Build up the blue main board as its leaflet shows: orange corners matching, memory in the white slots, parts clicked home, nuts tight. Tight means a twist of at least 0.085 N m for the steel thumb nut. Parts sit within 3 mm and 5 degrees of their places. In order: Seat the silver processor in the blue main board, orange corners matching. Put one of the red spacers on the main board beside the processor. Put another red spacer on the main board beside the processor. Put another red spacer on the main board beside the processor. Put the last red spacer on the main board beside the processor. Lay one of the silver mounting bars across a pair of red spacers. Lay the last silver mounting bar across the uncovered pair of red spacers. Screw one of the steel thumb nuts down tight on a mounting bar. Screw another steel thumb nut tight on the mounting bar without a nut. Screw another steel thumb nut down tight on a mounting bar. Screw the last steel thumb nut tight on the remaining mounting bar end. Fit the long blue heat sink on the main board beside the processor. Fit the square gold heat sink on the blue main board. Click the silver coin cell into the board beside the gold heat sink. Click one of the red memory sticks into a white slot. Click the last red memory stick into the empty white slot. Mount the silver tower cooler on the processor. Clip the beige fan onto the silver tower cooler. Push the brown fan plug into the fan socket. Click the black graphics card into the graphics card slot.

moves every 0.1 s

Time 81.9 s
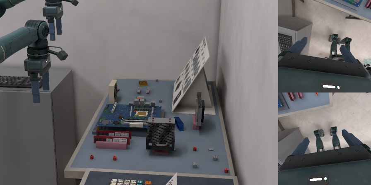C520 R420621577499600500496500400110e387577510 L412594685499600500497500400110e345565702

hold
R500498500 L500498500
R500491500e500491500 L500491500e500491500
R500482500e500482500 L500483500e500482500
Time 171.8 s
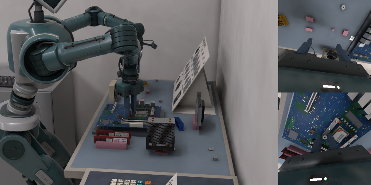C520 R490666654499600500566501575023e487574588 L496649733500600501490501400080e442587784

R500500500500444500500
R500500500500443500500e500503499
R501500501500444500500
R500500501500444500500
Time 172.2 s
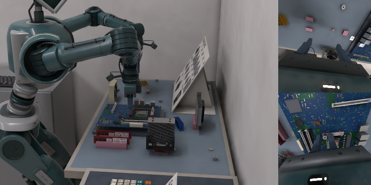C520 R490666654499600500488500599023e488576588 L495649733500600501490501400080e442588784

R500500500500444500500
R500500499500444500500e500502498
R500500500500443500500
R500500500500443500500
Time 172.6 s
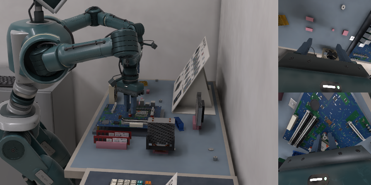C520 R490666654499600500419499558023e488578587 L496649733500600501490501400080e442588784

R500500500500444500500e500502497
R500500500500444500500
R500500500500444500500
R500500500500443500500e500501497
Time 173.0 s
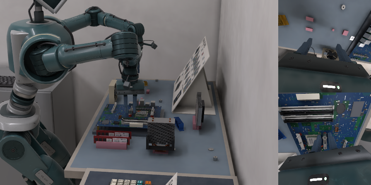C520 R490666654499600500402499480023e488579586 L496649733500600501490501400080e442588784

R500500500500444500500
R500500500500443500500
R500501500500444500500
R500500500500444500500e500501500
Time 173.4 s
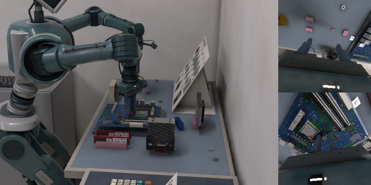C520 R490666654499600500449500414023e488581585 L496649733500600501490501400080e442588784

R500500500500443500500
R500500500500443500500
R500500500500443500500e500501499
R500500500500443500500
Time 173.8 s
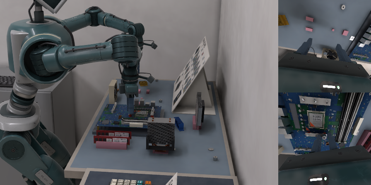C520 R490666654499600500530500405023e488581585 L496649733500600501490501400080e442588784

R500500500499444500500
R500500500499444500500
R500500500500444500500e500500500
R500500500500448500500
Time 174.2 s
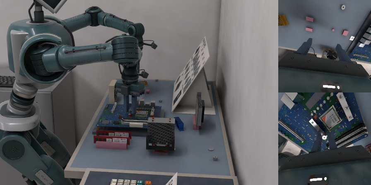C520 R490666654499600500590501457023e488582585 L496649733500600501490501400080e442588784

R500500500500467500500
R500500500500488500500
R500500500500498500500
R500500500
hold
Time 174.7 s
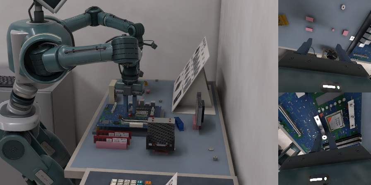C520 R490666654499600500597501476023e488583584 L496649733500600501490501400080e442588784

R500500500500500500485
hold
hold
hold
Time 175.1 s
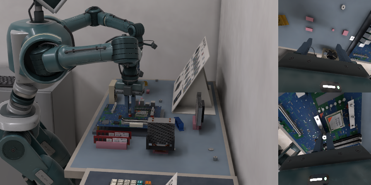C520 R490666654499600500597501476013e488583585 L496649733500600501490501400080e442588784

R500500500500504500500
R500500500500523500500
R500500500500544500500e500497501
R501500500500554500504
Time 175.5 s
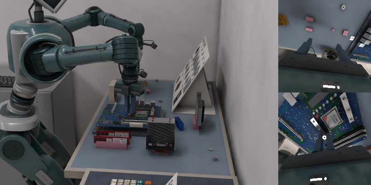C520 R490666654499600500584501446012e488582585 L496649733500600501490501400080e442587784

R501500500500556500500
R501500500500557500500e500498502
R501500500500556500500
R501500499500557500500
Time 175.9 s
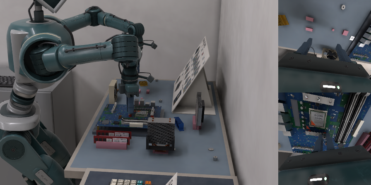C520 R490666654499600500517500401012e488581585 L495649733500600501490501400080e442587784

R501500499500557500500e499497501
R501500499500557500500
R501500499500556500500
R501500499500556500500e500497502
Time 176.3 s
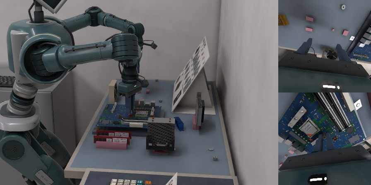C520 R490666655499600500439499421012e488581585 L495649733500600501490501400080e442588784

R501500498500557500500
R501500498500557500500
R501500498499556500500e499495501
R500500498499556500500
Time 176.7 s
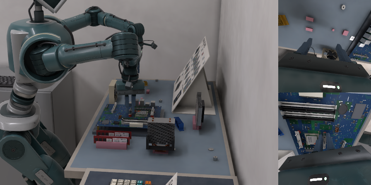C520 R490666655499600500400499492012e488579586 L496650733500600501490501400080e442588784

R500500498499557500500
R500500498499557500500
R500500498499556500500e500495502
R500500498500557500500
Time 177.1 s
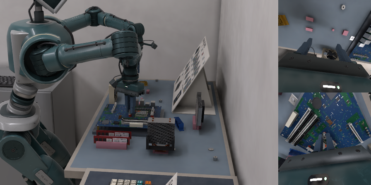C520 R490666655499600500427499568012e488578587 L496649733500600501490501400080e442588784

R499500498500557500500e499494502
R499500498500556501500
R499500499500556501500
R499500499500557501500e499495503
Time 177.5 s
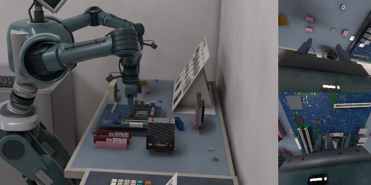C520 R490666654499600500501500600012e488577587 L496649733500600501490501400080e442588784

R499500499500557501500
R499500499500557501500
R499499499500556500500
R499499500500556500500e499493504
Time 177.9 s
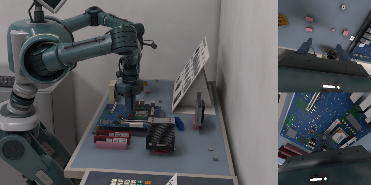C520 R490666654499600500575500566012e487575588 L496649733500600501490501400080e442588784

R499499500500552501500
R500499500500533501500
R500499500500512500500
hold
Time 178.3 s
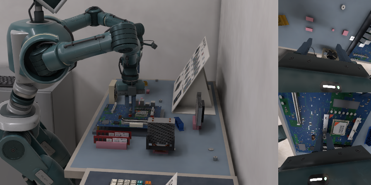C520 R490666654499600500598501522012e487573589 L496649733500600501490501400080e442588784

hold
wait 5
R499499501500500500510
hold
hold
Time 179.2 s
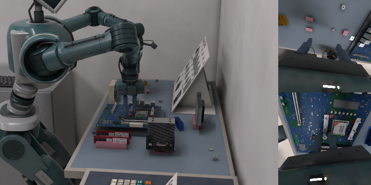C520 R490666655499600500598501522022e487573589 L496649733500600501490501400080e442588784

hold
R500500499500488500500
R500500499500466500500
R500500500500450500500e501504499
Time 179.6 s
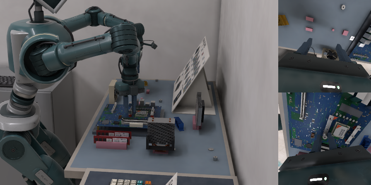C520 R490666654499600500586501552022e487574588 L496649733500600501490501400080e442588784

R500500500500444500500
R500500500500443500500
R500501500500443500500
R501500500500443500500e500502500
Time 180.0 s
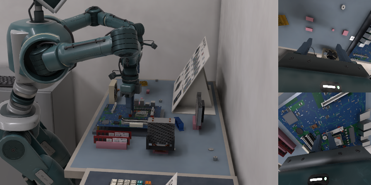C520 R490666654499600500519500598022e488576587 L496649733500600501490501400080e442587784

R501500500500444499500
R500500500500444499500
R500500500500444500500
R500500500500444500500e500501499
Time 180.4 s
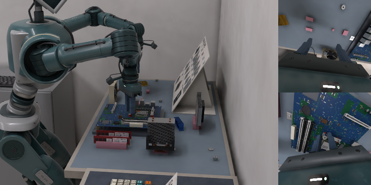C520 R490666654499600500441499580022e488578587 L496649733500600501490501400080e442588784

R500500500500444500500
R499500500500443500500
R500500500500443500500
R500500500500443500500e501503500
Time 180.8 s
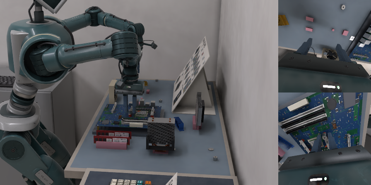C520 R490666654499600500401499510022e488579586 L496649733500600501490501400080e442588784

R500500500500444500500
R500500500500443500500
R500500500500443500500e500502499
R500500500500444500500
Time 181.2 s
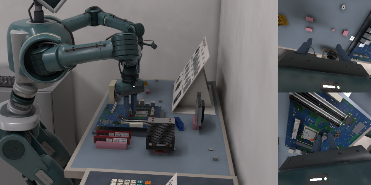C520 R490666654499600500425499434022e488580586 L496650733500600501490501400080e442587784

R500500500500444500500
R500500500500443500500e500501499
R500500500500444500500
R500500500500443500500
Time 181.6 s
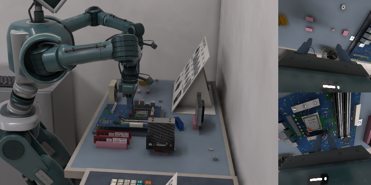C520 R490666654499600500499500400022e488581585 L495649733500600501490501400080e442588784

R500500500500444500500
R500500500500443500500e500500500
R500500500500444500500
R500500500500444500500
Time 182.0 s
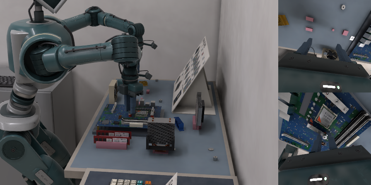C520 R490666654499600500573501432022e488582585 L495649733500600501490501400080e442588784

R500500500500444500500
R501500500500456499500e500499501
R500500500500478499500
hold
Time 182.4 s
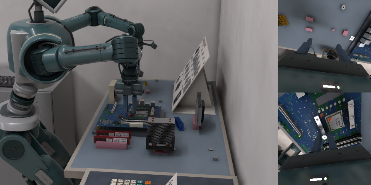C520 R490666654499600500597501476022e488582585 L496649733500600501490501400080e442588784

R500500500500499500500
hold
hold
R500500500500501500486
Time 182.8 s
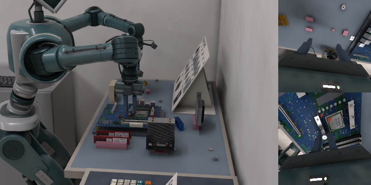C520 R490666654499600500597501476022e488582585 L496649733500600501490501400080e442588784

hold
hold
hold
R500500500500512500500
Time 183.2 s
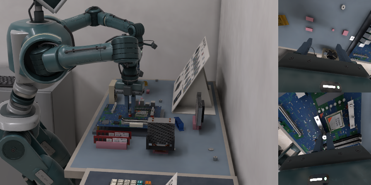C520 R490666654499600500596501474013e488582585 L496649733500600501490501400080e442588784

R500500500500534500495
R500500500500550500500
R500500500500555500500e500497502
R500500500500556500500
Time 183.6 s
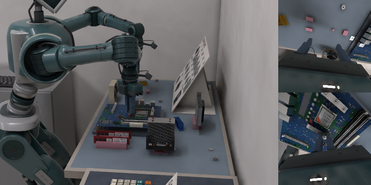C520 R490666654499600500555500417013e488582585 L496649733500600501490501400080e442588784

R500500500500557500500
R500500500500556500500e500497501
R500500500500557500500
R500500500500556500500
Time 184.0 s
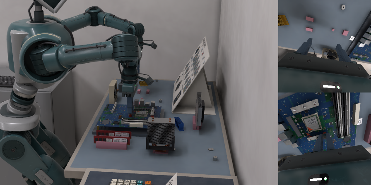C520 R490666654499600499475499403013e488581586 L496649733500600501490501400080e442587784

R500500500501557500500e499496500
R500500499501556500500
R500500499500556500500
R500499499500557500500e499496501
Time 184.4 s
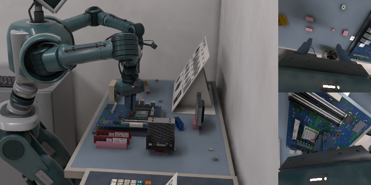C520 R490666655499600500412499452013e488580586 L496649733500600501490501400080e442588784

R500499499500556500500
R500499499500557500500
R500499499500556500500
R500499499500557500500e500496503
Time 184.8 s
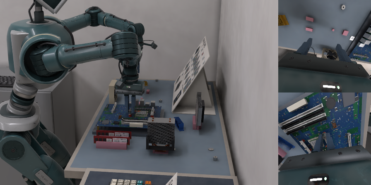C520 R490666655499600500406499533013e488579586 L496649733500600501490501400080e442588784

R500499499500556500500
R500499499500556500500e499494503
R499499499500557500500
R499499499500556500500
